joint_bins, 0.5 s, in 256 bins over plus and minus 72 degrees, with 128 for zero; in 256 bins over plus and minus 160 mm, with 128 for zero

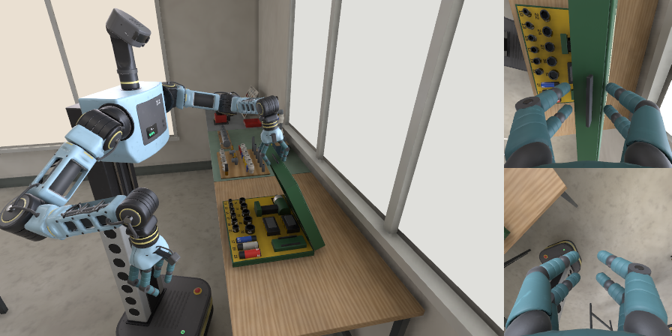R joints -33 51 40 119 61 -105 111, 302 -477 260, 0 0 -100, -34 -94 0, 24, tips 18 -20 131, 19 21 131, -19 20 131, -19 -20 131. L joints 77 22 -71 81 66 -99 -109, 560 98 344, 15 5 -99, 94 31 16, 48, tips 19 32 131, 19 -32 131, -19 -32 131, -19 32 131. Torso joints 853. Base. Camera 605 -919 812, -12 88 -45, 99 13 -1

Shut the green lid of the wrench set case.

128 128 128 128 128 128 128 55 128 128 128 128 128 128 128 128 128 128 128 128 116 133 113 165 104 129 161 109 128 128 128 128 128 128 128 128 128 128 128 128 128 128 128 128
